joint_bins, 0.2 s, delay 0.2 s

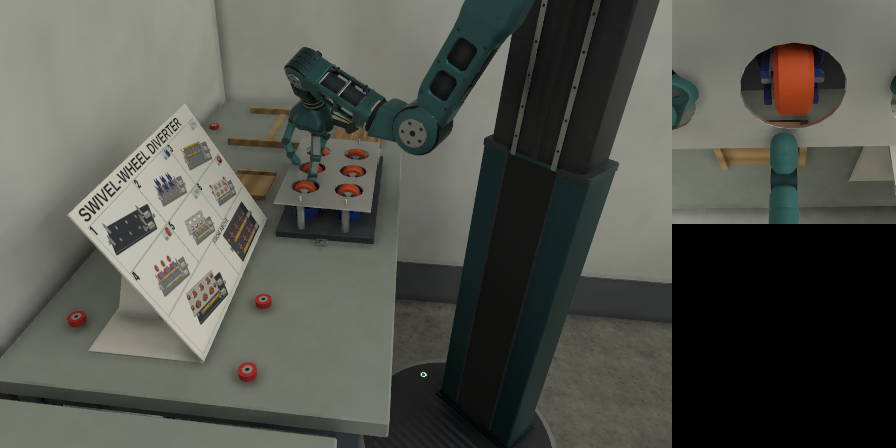R joints 71 16 95 -33 -100 -88, 185 -429 96, 20 -20 -96, 96 24 15, 85, tips 0 -67 152, 69 40 152, -4 3 149. Torso joints 811. Base. Camera 805 467 632, -53 -65 -55, -78 63 1

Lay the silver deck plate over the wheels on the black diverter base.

128 128 127 128 128 128 185 128 119 125 129 128 128 125 130 127 128 128 128 128
